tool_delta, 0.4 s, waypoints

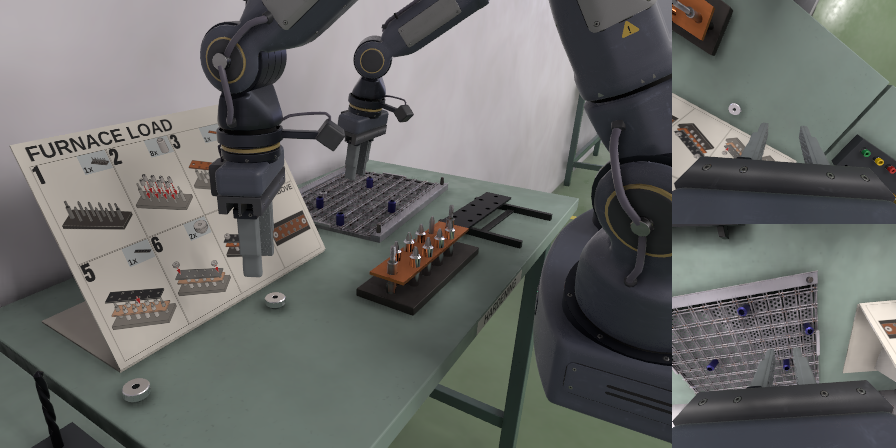R 38 309 1005, -13 99 9, -58 0 -81, 25. L -92 272 549, 0 100 0, -13 0 -99, 44. Base. Camera 418, 0 39 92, 100 1 0

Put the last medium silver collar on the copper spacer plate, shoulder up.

R395449540500502501500 L500500500500500500500 B500500500
